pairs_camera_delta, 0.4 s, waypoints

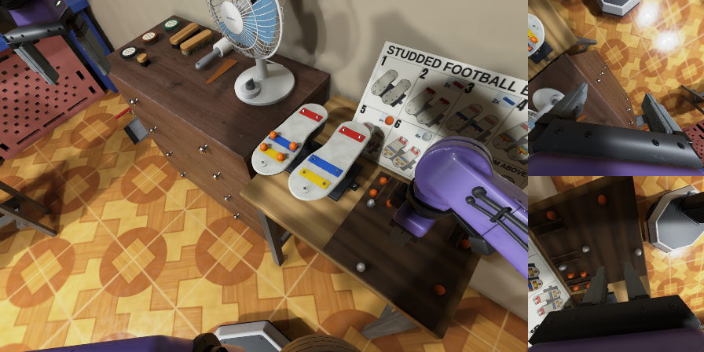R 270 106 524, 12 55 83, -71 63 -31, 31. L -347 -196 503, 13 55 83, -99 15 5, 94. Base. Camera 681, -13 -55 -83

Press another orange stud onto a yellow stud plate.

R: position x=+105 y=+115 z=+26 rotation rx=-0.3 ry=+0.3 rz=-0.1 | L: position x=+0 y=+0 z=+0 rotation rx=+0.1 ry=+0.0 rz=-0.1 | base forward=+0 left=+0 turn_left=+0.0
